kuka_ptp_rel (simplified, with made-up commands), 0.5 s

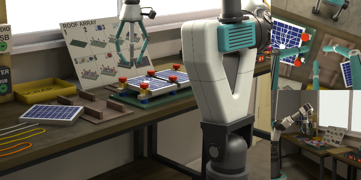R joints 141 31 -124 104 -56 75 159, 477 -65 163, 0 0 -100, 20 98 0, 41, tips 0 -27 200, 23 14 200, -23 14 200. Torso joints 252. Base. Camera -681 981 525, 71 -65 -29, -68 -74 0

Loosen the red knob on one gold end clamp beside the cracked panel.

PTP_REL {A1 0.83, A2 3.78, A3 -3.11, A4 3.50, A5 -1.72, A6 -1.89, A7 1.23}
GRIP(41.6)
